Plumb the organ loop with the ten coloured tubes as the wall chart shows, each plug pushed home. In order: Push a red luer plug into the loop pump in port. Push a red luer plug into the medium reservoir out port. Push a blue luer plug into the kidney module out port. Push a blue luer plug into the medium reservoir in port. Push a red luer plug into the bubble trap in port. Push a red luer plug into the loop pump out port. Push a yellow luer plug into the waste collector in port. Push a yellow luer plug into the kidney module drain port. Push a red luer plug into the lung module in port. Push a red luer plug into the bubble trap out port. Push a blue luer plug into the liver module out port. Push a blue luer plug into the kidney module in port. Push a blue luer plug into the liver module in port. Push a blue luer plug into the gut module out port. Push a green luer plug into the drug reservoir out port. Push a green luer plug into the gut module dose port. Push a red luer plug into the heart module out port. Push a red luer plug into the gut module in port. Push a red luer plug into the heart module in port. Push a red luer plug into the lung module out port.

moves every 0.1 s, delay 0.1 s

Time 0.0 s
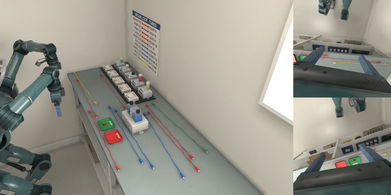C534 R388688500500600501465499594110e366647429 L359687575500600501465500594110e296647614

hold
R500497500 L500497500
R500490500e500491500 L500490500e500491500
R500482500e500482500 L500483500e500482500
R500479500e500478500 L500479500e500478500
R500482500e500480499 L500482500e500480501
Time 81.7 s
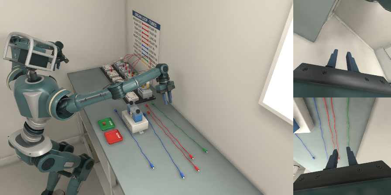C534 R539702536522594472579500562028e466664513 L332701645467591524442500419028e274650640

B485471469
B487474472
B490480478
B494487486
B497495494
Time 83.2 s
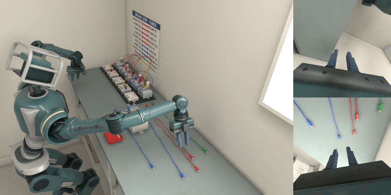C534 R551703449514594468592500539028e473664446 L379701608474591532423500437028e321650618

B498491491
hold
L499501501500500500500
hold
hold
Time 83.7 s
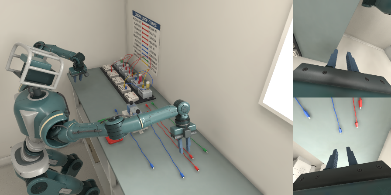C534 R551702442513594467593500537028e474664437 L383702604475591532421500438028e328650615

hold
hold
R499511501
R499523502
R500533501e500516488
R500538501e501520488
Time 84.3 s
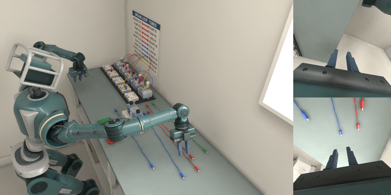C534 R551709443513594467593500537028e474666436 L383701604475591532421500439028e327650615

R499542501e501517490
R499540500
R500532500
R500522500501500499500
R500511501
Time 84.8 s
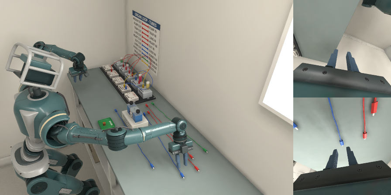C534 R551729443513594467593500537028e475675431 L383701604475591532421500438028e327650615

hold
hold
hold
R501510495499499500500
R502521492499499501500
R501523494
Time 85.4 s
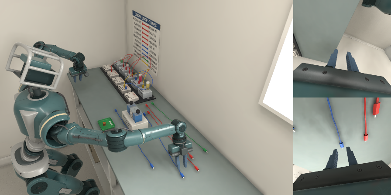C534 R551732442514593467593499537028e475676430 L383701604475591532421500438028e328650615

R500518498
R500515500
R500512500
R500507500
hold
